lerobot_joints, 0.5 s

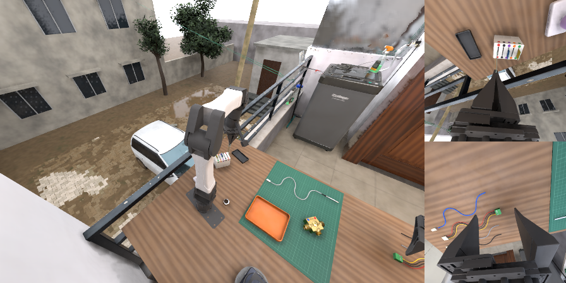R joints 1 28 72 83 89 -2, 398 -296 111, -6 1 -100, -4 100 1, 75. L joints -20 1 95 77 100 37, 311 396 155, 6 20 -98, -85 53 6, 0. Camera -105 62 651, 49 55 -68, 75 -67 0
{"right_j1.pos": 0.5, "right_j2.pos": 28.3, "right_j3.pos": 72.1, "right_j4.pos": 83.1, "right_j5.pos": 89.3, "right_j6.pos": -1.7, "right_grip.pos": 100, "left_j1.pos": -20.4, "left_j2.pos": 0.6, "left_j3.pos": 95.2, "left_j4.pos": 76.9, "left_j5.pos": 99.5, "left_j6.pos": 36.8, "left_grip.pos": 0}

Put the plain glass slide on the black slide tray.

{"right_j1.pos": 0.5, "right_j2.pos": 28.3, "right_j3.pos": 72.1, "right_j4.pos": 83.1, "right_j5.pos": 89.3, "right_j6.pos": -1.7, "right_grip.pos": 100, "left_j1.pos": -6.4, "left_j2.pos": 9.7, "left_j3.pos": 86.5, "left_j4.pos": 75.5, "left_j5.pos": 112.2, "left_j6.pos": 17.6, "left_grip.pos": 0}
